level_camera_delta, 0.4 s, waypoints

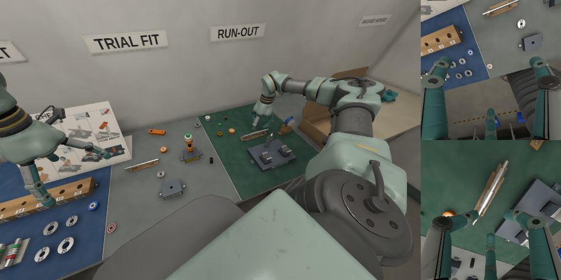R 261 506 578, 0 100 -1, 34 -1 -94, 52, tips 0 -34 146, 30 17 147, -30 17 146. L -365 322 194, -1 100 0, 83 0 55, 142, tips 0 82 147, 71 -41 147, -71 -41 147. Base. Camera 614, 0 73 68, 100 0 0

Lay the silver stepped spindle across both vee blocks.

R511581518502498500501t500500500i500500500m500500500 L500500500500500500500 B500500500
